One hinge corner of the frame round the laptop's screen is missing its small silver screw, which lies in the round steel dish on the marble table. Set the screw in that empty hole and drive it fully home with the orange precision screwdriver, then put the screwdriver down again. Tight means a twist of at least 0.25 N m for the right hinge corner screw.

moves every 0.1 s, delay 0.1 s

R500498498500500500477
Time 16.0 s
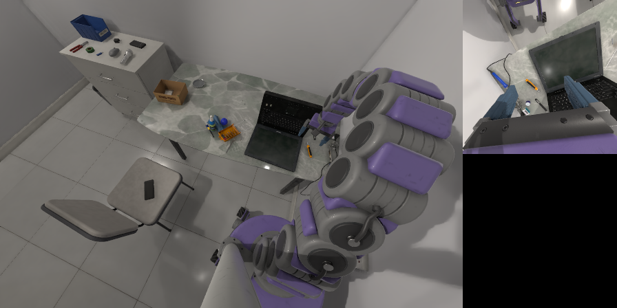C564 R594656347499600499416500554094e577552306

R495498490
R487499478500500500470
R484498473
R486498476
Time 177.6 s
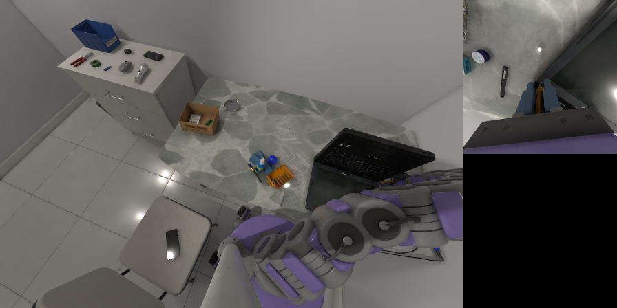C563 R688685299509597524411519459019e639586266

R500507501499503501500
R499507502499515504500
R498507502498528507500
R497507502499536509500
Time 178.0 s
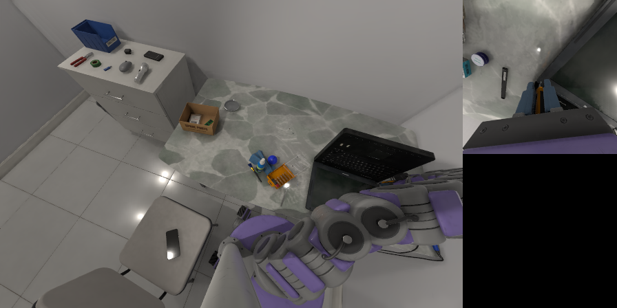C563 R688685299509597523407516467019e639587267

R497508501501541509500e494511510
R497508501503543509500
R496507502503544509500
R497507502502544509500
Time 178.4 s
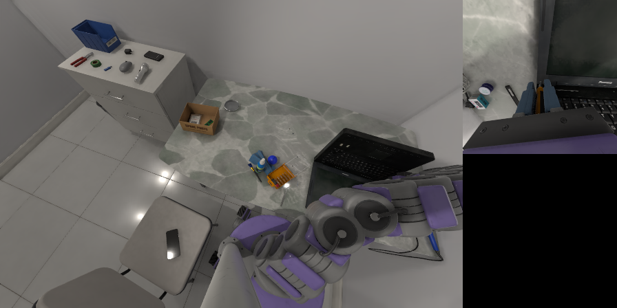C563 R687685299507598520403503522019e637589270

R497507502502542509500
R497507502504540508500
R497507502505535507500
R498504501503522505500
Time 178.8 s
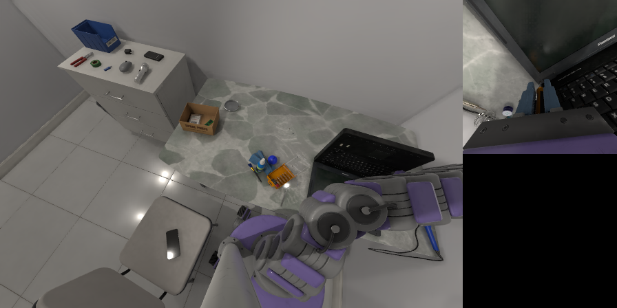C563 R686685300508598520433490573019e634590271

R499501500500507502500
R500500499497489499500
R500500498496474495500
R501500498496465493500
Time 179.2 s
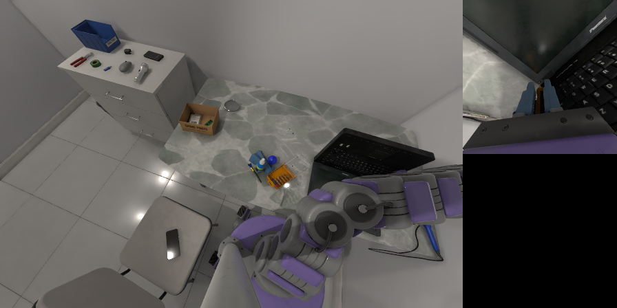C563 R685685300508598520441488580019e633590271

R502500498496461492500
R502500498496458492500
R502500498496457492500
R502500499497458492500
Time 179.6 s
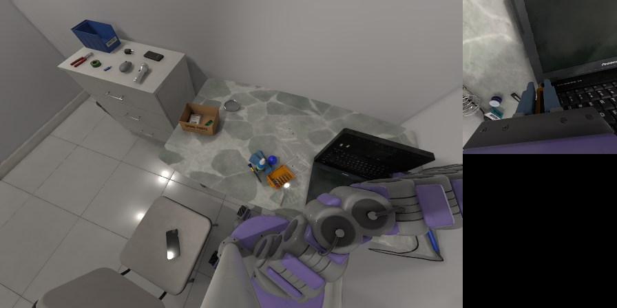C563 R686685299508598519406500535019e636588269

R502500500497460491500
R502500500499462490500
R502501500501466490500
R501501499501479494500
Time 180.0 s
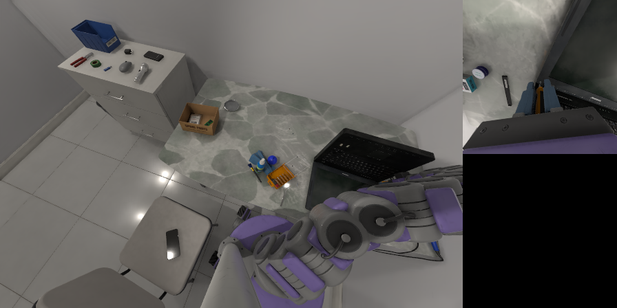C563 R687685299508597521404513476019e638586268

hold
hold
hold
R500504501
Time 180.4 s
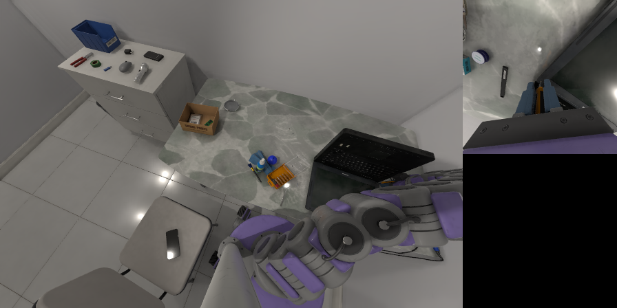C563 R688685299509597524411519459019e639586266

R500506501499502500500
R499507502498515504500
R498507502498528508500
R497507501499536509500e495510512
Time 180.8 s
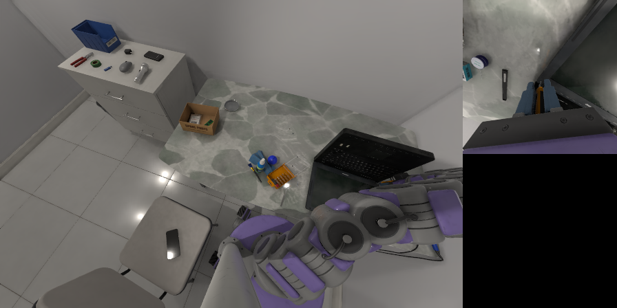C563 R688685299508597522405514472019e639587267

R496507501501541509500e492511509
R496507502502543509500
R496507502502544509500
R496507502503544509500
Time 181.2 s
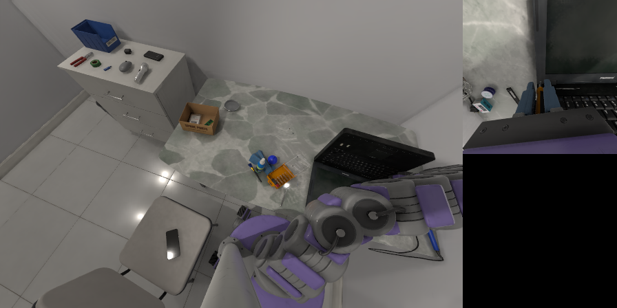C563 R687685299507598520404501529019e637588270

R497507502504543509500
R497507503504540509500
R497507503504535508500
R498504502502522505500
